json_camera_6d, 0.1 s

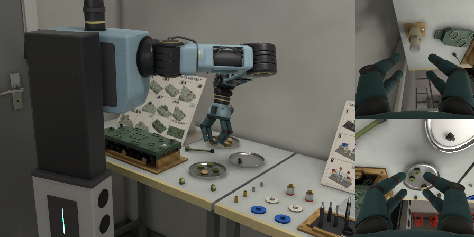R 134 77 1642, -19 98 6, 80 19 -57, 31, tips 19 -24 131, 19 23 131, -19 23 131, -19 -23 131. L -385 -98 2000, -19 97 13, 68 22 -69, 48, tips 19 32 131, 19 -32 131, -19 -32 131, -19 31 131. Base. Camera 1449, 0 -95 -30
{"right": {"position": [0.134, 0.077, 1.642], "rotation": [0.569, 0.055, 0.821, 0.801, 0.189, -0.568], "gripper": 0.031, "thumb": [0.019, -0.024, 0.131], "index": [0.019, 0.023, 0.131], "middle": [-0.019, 0.023, 0.131], "ring": [-0.019, -0.023, 0.131]}, "left": {"position": [-0.385, -0.098, 2.000], "rotation": [0.705, 0.044, 0.708, 0.684, 0.224, -0.695], "gripper": 0.048, "thumb": [0.019, 0.032, 0.131], "index": [0.019, -0.032, 0.131], "middle": [-0.019, -0.032, 0.131], "ring": [-0.019, 0.031, 0.131]}, "base": [0.000, 0.000, 0.000]}

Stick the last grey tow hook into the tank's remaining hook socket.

{"right": {"position": [0.178, 0.090, 1.641], "rotation": [0.178, 0.001, 0.984, 0.982, 0.057, -0.178], "gripper": 0.031, "thumb": [0.019, -0.024, 0.131], "index": [0.019, 0.023, 0.131], "middle": [-0.019, 0.023, 0.131], "ring": [-0.019, -0.023, 0.131]}, "left": {"position": [-0.385, -0.098, 2.000], "rotation": [0.705, 0.044, 0.708, 0.684, 0.223, -0.695], "gripper": 0.048, "thumb": [0.019, 0.032, 0.131], "index": [0.019, -0.032, 0.132], "middle": [-0.019, -0.032, 0.131], "ring": [-0.019, 0.031, 0.131]}, "base": [0.000, 0.000, 0.000]}
